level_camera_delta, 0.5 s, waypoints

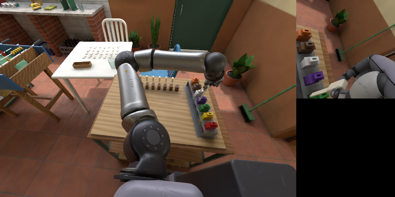R 288 389 372, -1 100 2, 86 0 51, 6, tips 14 25 104, 14 50 105, 6 38 52, -8 35 47. Base. Head -85 52. Camera 1419, 0 79 61, 100 0 0

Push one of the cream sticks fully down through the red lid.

R542496382500557501494t502516495i503484494m500500500r500500500
